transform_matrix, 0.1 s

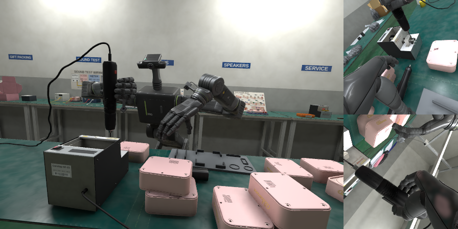R 723 95 270, 99 -11 0, 10 99 -6, 40, tips 14 20 124, 21 75 125, 4 75 126, -12 75 122, -27 70 109. L 621 285 134, -2 -18 -98, -82 57 -8, 96, tips 15 22 118, 21 -115 119, 4 -116 120, -13 -116 117, -29 -113 96. Base. Camera 1165 436 303, -94 -29 -17, -30 95 5
right matrix: -0.010 0.105 0.994 0.723 -0.062 0.993 -0.105 0.095 -0.998 -0.063 -0.003 0.270; gripper: 0.040; thumb: 0.014 0.020 0.124; index: 0.021 0.075 0.125; middle: 0.004 0.075 0.126; ring: -0.012 0.075 0.122; little: -0.027 0.070 0.109
left matrix: -0.575 -0.818 -0.023 0.621 -0.803 0.569 -0.176 0.285 0.157 -0.083 -0.984 0.134; gripper: 0.096; thumb: 0.015 0.022 0.118; index: 0.021 -0.115 0.119; middle: 0.004 -0.116 0.120; ring: -0.013 -0.116 0.117; little: -0.029 -0.113 0.096
base: 0.000 0.000 0.000

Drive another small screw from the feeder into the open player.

right matrix: -0.008 0.104 0.994 0.723 -0.063 0.993 -0.105 0.096 -0.998 -0.063 -0.002 0.269; gripper: 0.025; thumb: 0.012 0.040 0.119; index: 0.020 0.063 0.123; middle: 0.004 0.070 0.124; ring: -0.012 0.072 0.121; little: -0.026 0.069 0.109
left matrix: -0.575 -0.818 -0.023 0.621 -0.803 0.569 -0.177 0.286 0.157 -0.083 -0.984 0.134; thumb: 0.015 0.021 0.118; index: 0.021 -0.114 0.119; ring: -0.013 -0.115 0.117; little: -0.028 -0.114 0.095
